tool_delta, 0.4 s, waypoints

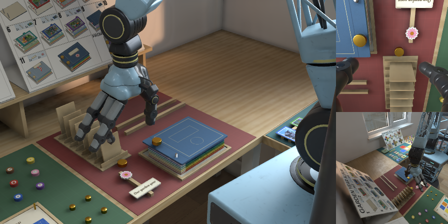R -98 632 1010, 0 100 0, -75 0 -67, 101, tips 0 -68 176, 30 125 157, 0 56 178, -30 124 157. Camera 747, 0 50 86, 100 0 0

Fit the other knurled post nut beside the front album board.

R491519534499500494470t500514499i500500500m500481500r500500500
